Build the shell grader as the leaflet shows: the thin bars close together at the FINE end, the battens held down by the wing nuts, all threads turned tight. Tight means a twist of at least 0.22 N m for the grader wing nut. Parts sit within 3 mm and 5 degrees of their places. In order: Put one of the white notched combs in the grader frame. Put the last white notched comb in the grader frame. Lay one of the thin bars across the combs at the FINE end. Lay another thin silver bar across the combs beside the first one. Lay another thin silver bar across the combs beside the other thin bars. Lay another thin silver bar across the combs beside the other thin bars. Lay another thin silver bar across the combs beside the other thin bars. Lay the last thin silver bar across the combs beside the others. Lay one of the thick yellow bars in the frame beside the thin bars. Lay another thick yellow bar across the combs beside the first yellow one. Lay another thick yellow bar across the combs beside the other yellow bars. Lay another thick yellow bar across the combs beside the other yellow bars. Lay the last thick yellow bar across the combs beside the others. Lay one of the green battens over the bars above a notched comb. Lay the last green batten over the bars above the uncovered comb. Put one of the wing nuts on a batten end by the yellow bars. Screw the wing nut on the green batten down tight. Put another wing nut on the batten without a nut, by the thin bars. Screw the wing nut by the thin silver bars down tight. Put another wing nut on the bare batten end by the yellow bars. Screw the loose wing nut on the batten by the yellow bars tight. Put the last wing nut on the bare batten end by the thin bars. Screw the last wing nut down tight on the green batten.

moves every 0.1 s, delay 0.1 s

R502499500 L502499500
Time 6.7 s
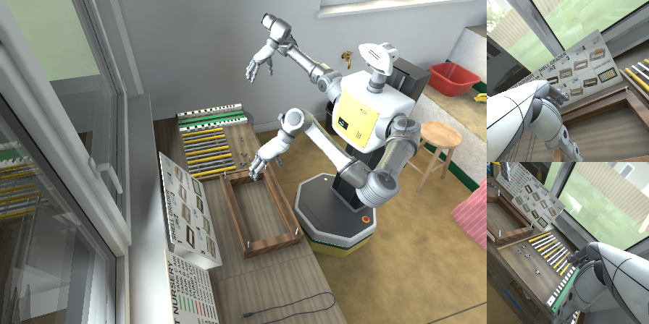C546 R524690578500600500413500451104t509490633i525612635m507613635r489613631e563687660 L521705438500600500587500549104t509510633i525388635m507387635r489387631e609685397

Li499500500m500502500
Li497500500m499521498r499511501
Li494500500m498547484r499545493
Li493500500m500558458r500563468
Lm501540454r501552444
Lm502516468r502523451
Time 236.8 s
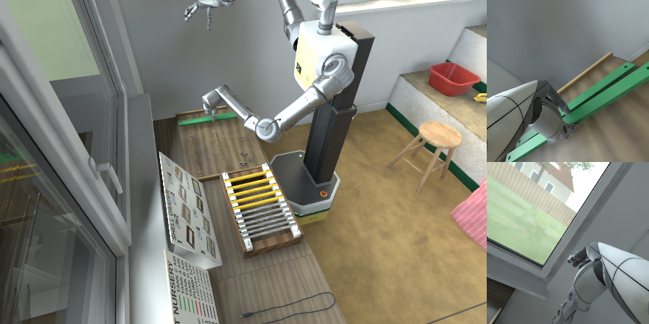C546 R443650642458590488410457490104t509490633i525612635m507613635r489613631e542604717 L457758585499600500525500403006t516463633i518430635m507452568r489455561e531718508

L505451486500499500500t504463481r499498499
L507452476500496499500t504463481
L510460465500492499500t504463481
L512474454500488499500t504463482
L514487447500485499500t504463482
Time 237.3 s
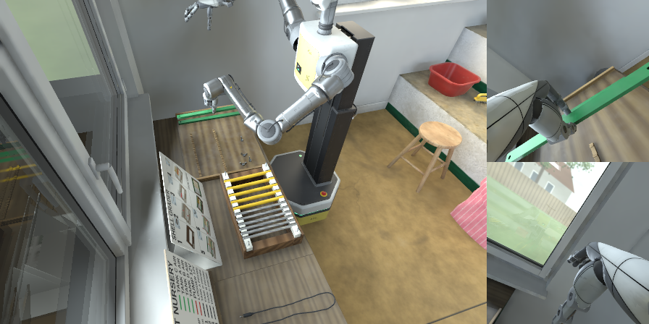C546 R443650642458590488410457490104t509490633i525612635m507613635r489613631e542604717 L461736570499600500536500407006t516463633i518430635m507451567r488453560e533712494

L515495444500484499500t504463482
L515498443500483500500t504463482
L515500443500483500500t504463482e534509471
L515500444500483499500t504463482
L515500444500483499500t504463482
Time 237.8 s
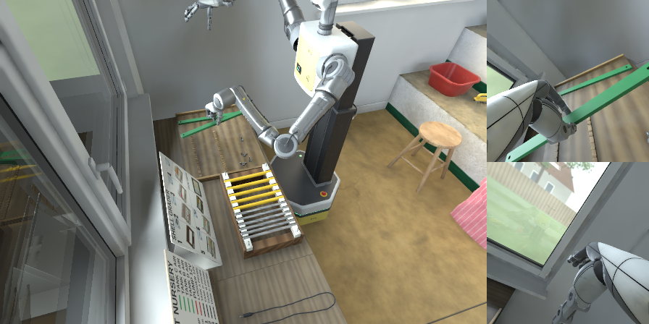C546 R443650642458590488410457490104t509490633i525612635m507613635r489613631e542604717 L467735540499600500563501422006t516463633i518430635m507451567r488453560e550717476

L515499444500483500500t504463482
L515499444499483500500t504463482
L515499445499483499500t504463482
L514499445500483499500t504463482
L514499445500484500500t504463482
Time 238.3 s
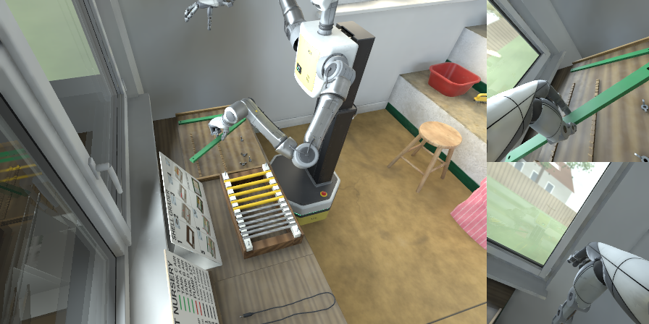C546 R443650641458590488410457490104t509490633i525612635m507613635r489613631e542604717 L473735511500600500584500446006t516463633i518430635m507451567r488453560e569716463

L515499444499484500500t504463482e531498486
L515499445499483500500t504463482
L515499445499483500500t504463482
L515499445500483500500t504463482
L515499445500483500500t504463482
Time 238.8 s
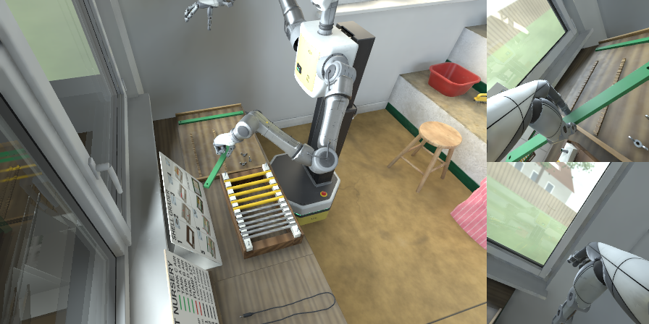C546 R443650641458590488410457490104t509490633i525612635m507613635r489613631e542604717 L480735481500600500597501474006t516463633i518430635m507451567r488453560e585714455

L515499445499483500500t504463482
L514498445499483500500t504463482
L514498445499483500500t504463482
L515499445499483500500t504463482
L515499446499483500500t504463482
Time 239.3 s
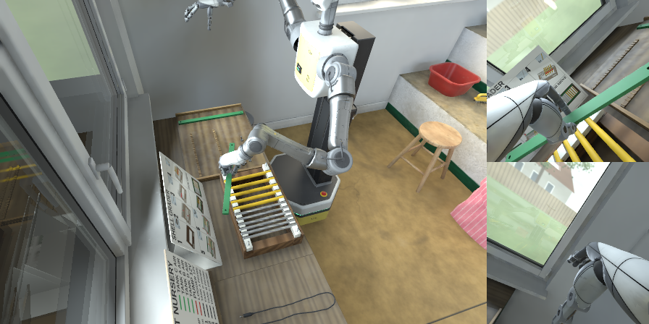C546 R443650641458590488410457490104t509490633i525612635m507613635r489613631e542604717 L486735454500600500600500502006t516463633i518430635m507451567r488453560e594712452

L514499448499484500500t504463482e507497498
L513500452499485500500t504463482
L510506464499489499500t504464482
L507511477499494499500t504464482
L504513487t504463482
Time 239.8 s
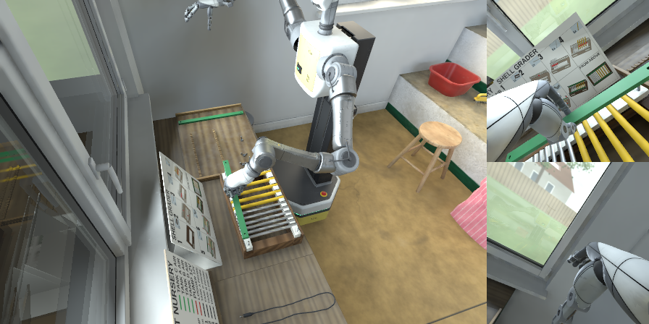C546 R443650641458590488410457490104t509490633i525612635m507613635r489613631e542604717 L491737429500600500596500527006t516463633i518430635m507451567r488453560e599710450

L502512493499499501500t504463482
L501507498t504464482
L501502500500500500500t504464482
Lt505464482
Lt505464482
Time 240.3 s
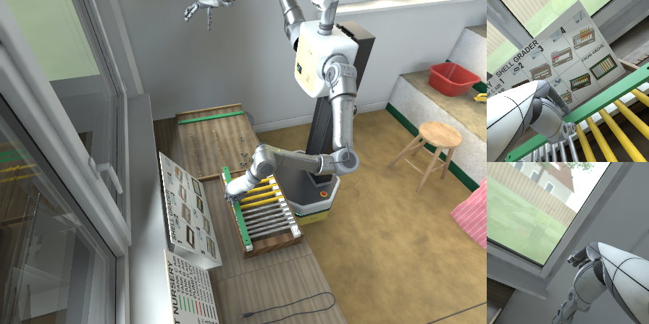C546 R443650641458590488410457490104t509490633i525612635m507613635r489613631e542604717 L492741426500600500596500528006t516463633i518430635m507451567r488453560e600711451

Lt505464482
Lt505464482
L501498502t505464482
L500498503t505464482
Lt505464482
L501498501t505464482
Lt505464482
Lt505464482
L501499501499499501500t505464482
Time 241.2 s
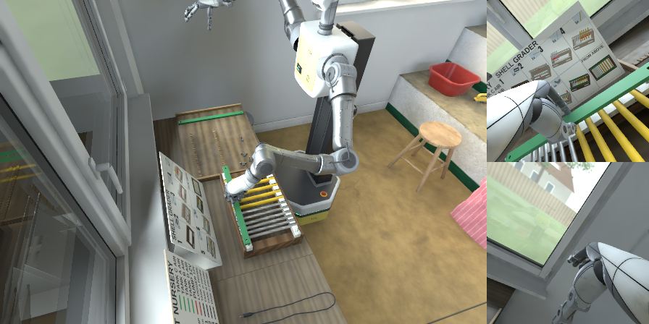C546 R443650641458590488410457490104t509490633i525612635m507613635r489613631e542604717 L492741427500600500596500528006t516463633i518430635m507451567r488453560e600711451

L502499502498497502500t505464482
L503499503498496502500t505464482
Lt505464482
L501499501t505464483
Lt505464483
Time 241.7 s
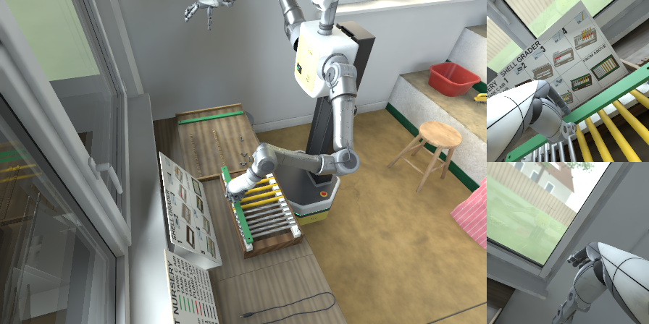C546 R443650641458590488410457490104t509490633i525612635m507613635r489613631e542604717 L492741427498600498595503532006t516463633i518430635m507451567r488453560e601713452

Lt505464483
L501499501t505464482
Lt505464482
L501499501t505464482
L501500501t505464482
L501501501t505464482
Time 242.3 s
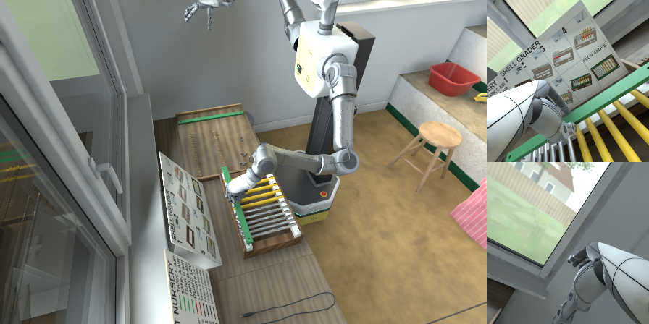C546 R443650641458590488410457490104t509490633i525612635m507613635r489613631e542604717 L492742427498600498595503532006t516464633i518430635m507451567r488453560e601713452

L501502501t505464482
L501501500t505464482
L501501500t505464482
L500501501t505464482
L500501501t505464482
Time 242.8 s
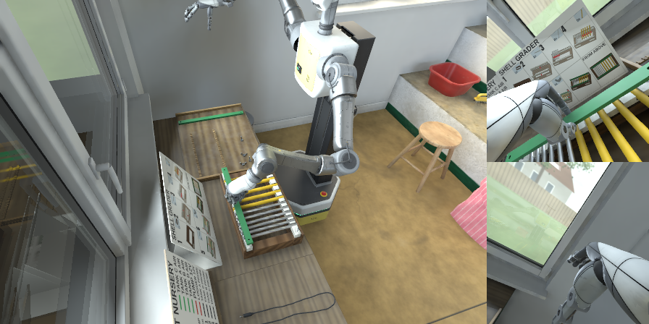C546 R443650641458590488410457490104t509490633i525612635m507613635r489613631e542604717 L492743427498600498595503532006t516464633i518430635m507451567r488453560e601714452

L501500501t505464482
L502500501t505464482
L502500501t505464483
L501501501t505464483
L500502500t505464482
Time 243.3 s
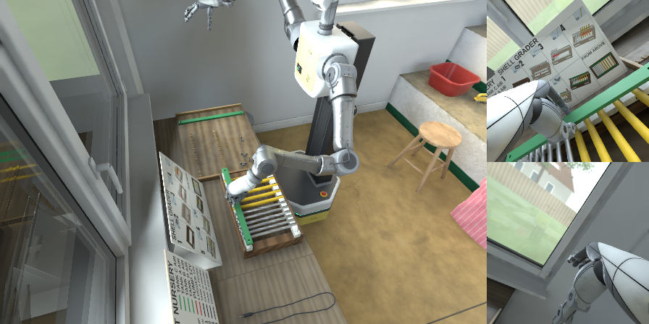C546 R443650641458590488410457490104t509490633i525612635m507613635r489613631e542604717 L492744427498600498595503532006t516464633i518430635m507451567r488453560e601714453

L500503500t505464482
L501502501t505464482
Lt505464483
Lt505464483
Lt505464482
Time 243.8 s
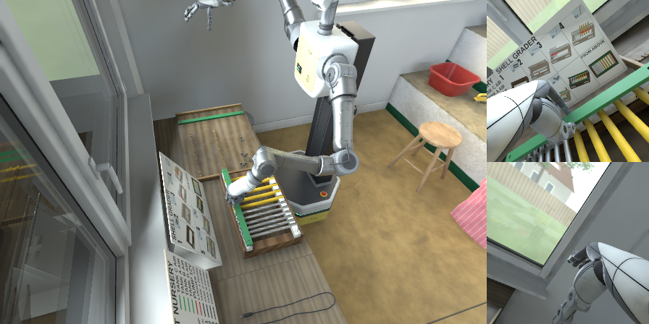C546 R443650641458590488410457490104t509490633i525612635m507613635r489613631e542604717 L492746427498600498595503532006t516464633i518430635m507451567r488453560e602715453

Lt505464482
L500500501t505464482
L501503501t505464483
L501506501t505464483
L501508500t505464482
L501506500t502481493i502521492
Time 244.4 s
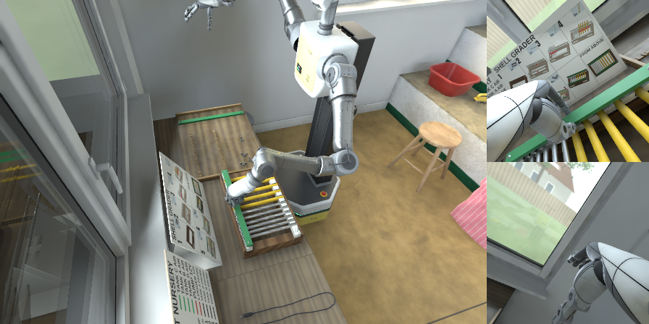C546 R443650641458590488410457490104t509490633i525612635m507613635r489613631e542604717 L492748427498600498595503532006t516464633i518430635m507451567r488453560e602716454

Lt500500501i500501500
L501499501500500500500t500501500i501499500
Li501499500
Lt500500499
Li500499500
Lt500503500i500497500
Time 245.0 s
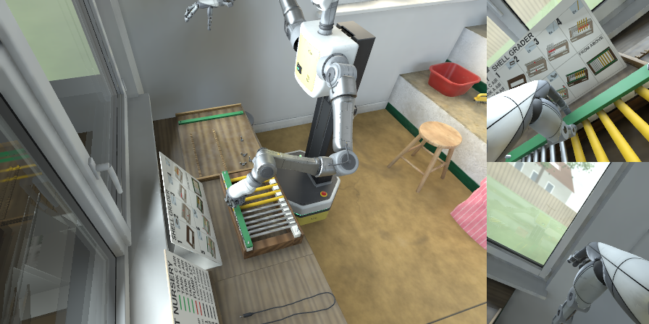C546 R443650641458590488410457490104t509490633i525612635m507613635r489613631e542604717 L492749427498600498595502532011t516466634i518428635m507451567r488453560e602716454

hold
L501495501i500499500
L501489500t499504500i499500500m500501505r500502505
L501481500t500499501i498501501m499502513r501504511
L501473501i499503501
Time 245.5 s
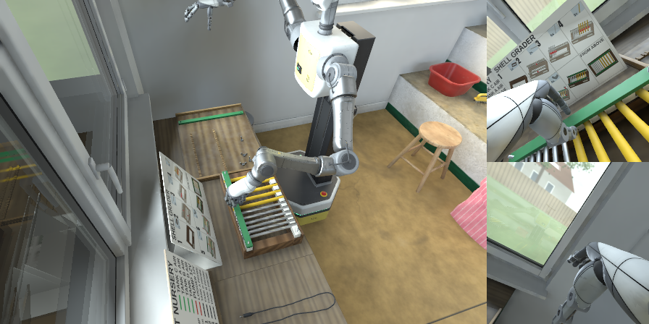C546 R443650641458590488410457490104t509490633i525612635m507613635r489613631e542604717 L492745427498600498595502532015t515470634i517425635m507453573r489456565e601715453

L498473510500503500500t500503500i500499500m500500503
L494479525500508499500t499505500m500499502r500500502
L490489540500512499500
L488496549500514500500
L487501554501515500500
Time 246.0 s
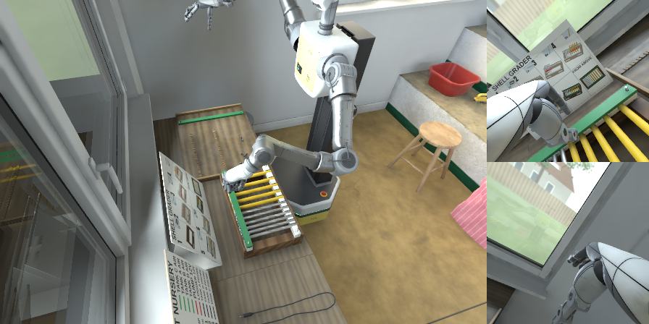C546 R443650641458590488410457490104t509490633i525612635m507613635r489613631e542603717 L489737442498600497599502517019t515474634i517424635m507453580r489457571e599712452

L487502555501516500500
L487502555501517500500
L487502555501517500500
L486502555501516500500
L486502555500516500500
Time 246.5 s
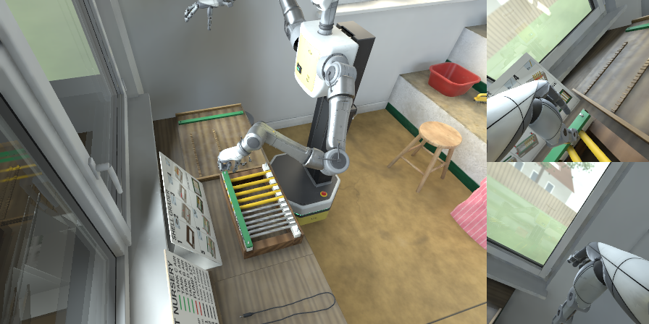C546 R443650641458590488410457490104t509490633i525612635m507613635r489613631e542603717 L482738471498600498599501487019t515474634i517424635m507453580r489457571e590716455

L486502555500516500500
L487502554501516499500
L487502554501516499500e470508514
L487501555501516500500
L487501555501516500500
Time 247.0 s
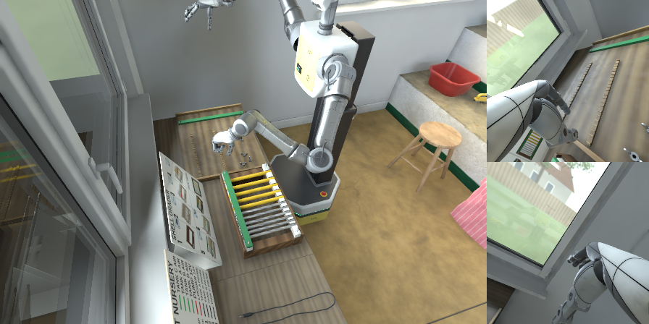C546 R443650641458590488410457490104t509490633i525612635m507613635r489613631e542604717 L475740501499600499591500459019t515474634i517424635m507453580r489457571e576719462

L487501554501516500500
L487502554501516500500
L487502554501516500500
L487502553500516501500
L487501553500516501500
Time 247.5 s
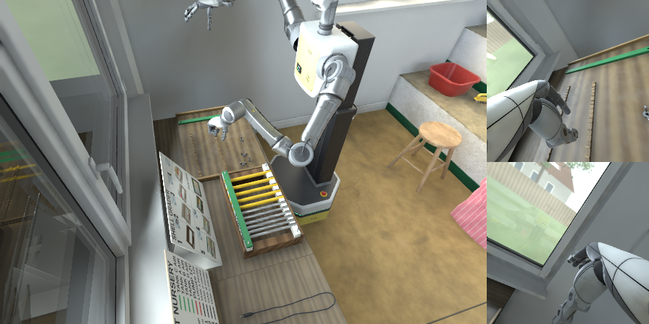C546 R443650642458590488410457490104t509490633i525612635m507613635r489613631e542604717 L469741530499600499575500434019t515474634i517424635m507453580r489457571e558720472

L487501553501516500500
L487501554501516500500
L487502554501516500500
L487502554501516500500e467496535
L487501553501515501500
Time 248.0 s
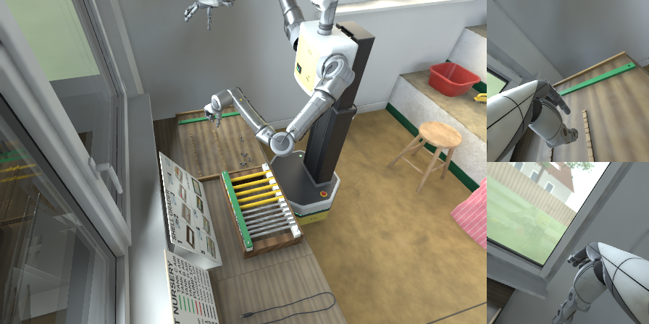C546 R443650642458590488410457490104t509490633i525612635m507613635r489613631e542604717 L463743557500600499554500416019t515474634i517424635m507453580r489457571e544718484

L487502554501515501500
L488505551500514500500
L489509547500513500500
L491514540501510501500
L493518532501506501500
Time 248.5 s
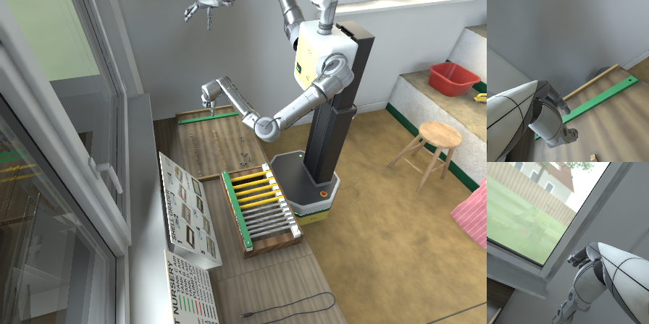C546 R443650642458590488410457490104t509490633i525612635m507613635r489613631e542603717 L456748586500600500529500404019t515474634i517424635m507453580r489457571e527713508

L495521524501503501500
L495523520
L497523516500501501500
L498518511
L499511506
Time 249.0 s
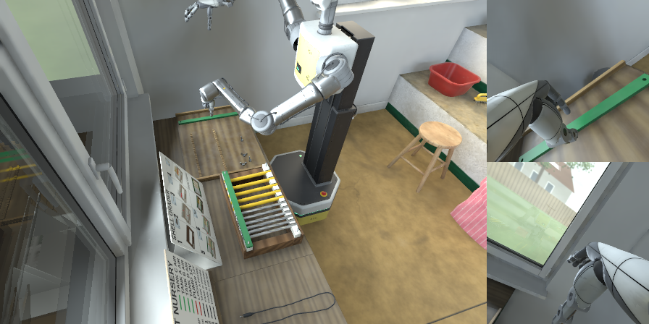C546 R443650642458590488410457490104t509490633i525612635m507613635r489613631e542603717 L454758597500600500525500403019t515474634i517424635m507453580r489457571e526715518

hold
hold
hold
hold
L501500499
L502500498
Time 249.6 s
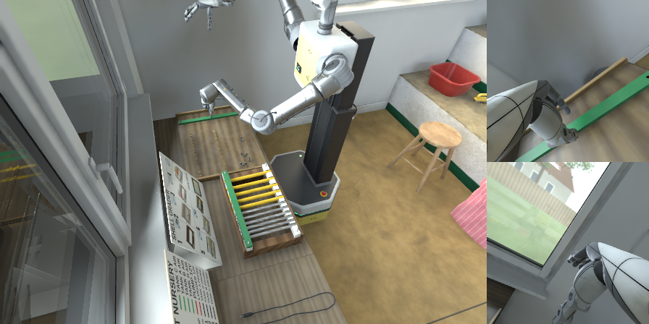C546 R443650642458590488410457490104t509490633i525612635m507613635r489613631e542603717 L453760598500600500525500403019t515474634i517424635m507453580r489457571e526716519

hold
hold
L501499499
hold
hold
L502502499
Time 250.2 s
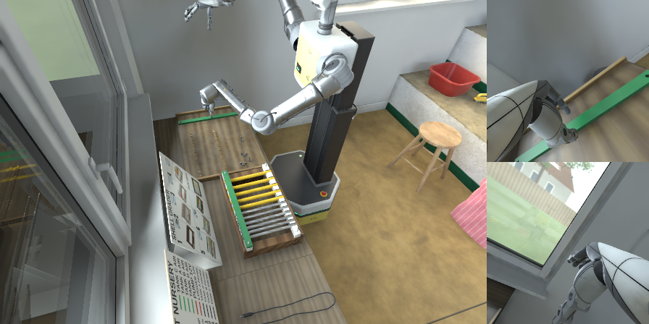C546 R443650642458590488410457490104t509490633i525612635m507613635r489613631e542603717 L453761597500600500525500403019t515474634i517424635m507453580r489457571e526716519

L503507499
L503510499
L502510500
L502509500
L502507499
